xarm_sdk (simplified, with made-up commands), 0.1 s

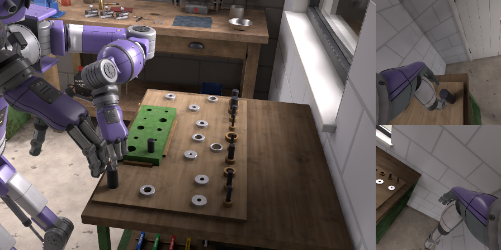R 457 -337 325, 0 0 -100, 100 0 0, 96, tips 15 -12 123, 21 106 124, 4 106 125, -13 107 122. L 395 -47 99, 0 0 -100, -64 76 0, 26, tips 15 -18 124, 15 -75 125, 6 -43 74, -10 -41 66. Base. Camera 742 -783 690, -17 84 -51, 97 22 4
right.set_servo_cartesian([457.1, -337.3, 325.4, 180.0, 0.0, 90.0])
right.set_gripper_position(850)
right.move_thumb(14.9, -12.0, 123.1)
right.move_index(21.1, 105.6, 124.2)
right.move_middle(3.9, 106.3, 125.3)
right.move_ring(-12.6, 106.7, 121.6)
left.set_servo_cartesian([394.9, -46.9, 99.4, -179.9, 0.1, -139.9])
left.set_gripper_position(232)
left.move_thumb(15.3, -18.1, 124.0)
left.move_index(15.2, -75.3, 124.9)
left.move_middle(6.1, -43.5, 74.3)
left.move_ring(-10.1, -40.5, 66.0)
base.move(0.0, 0.0, 0.0)

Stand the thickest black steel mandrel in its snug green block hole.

right.set_servo_cartesian([457.1, -337.3, 325.3, 180.0, 0.0, 90.0])
left.set_servo_cartesian([394.9, -46.9, 96.3, -179.9, 0.1, -139.9])
left.move_thumb(15.3, -18.2, 124.0)
left.move_index(15.2, -75.1, 124.9)
left.move_middle(6.0, -43.5, 74.5)
left.move_ring(-10.1, -40.5, 66.1)
